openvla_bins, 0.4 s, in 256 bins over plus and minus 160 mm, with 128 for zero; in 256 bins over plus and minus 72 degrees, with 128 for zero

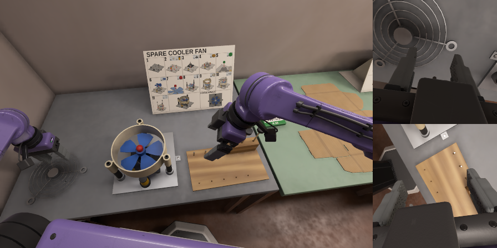R 74 48 490, -37 49 79, 18 -79 58, 94. L -472 122 616, 1 58 81, 98 -18 11, 54. Base. Head 8 54. Camera 679, 0 -59 -81

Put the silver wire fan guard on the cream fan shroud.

128 128 128 128 128 128 255 92 156 143 128 121 118 146 128 128 128 128 128
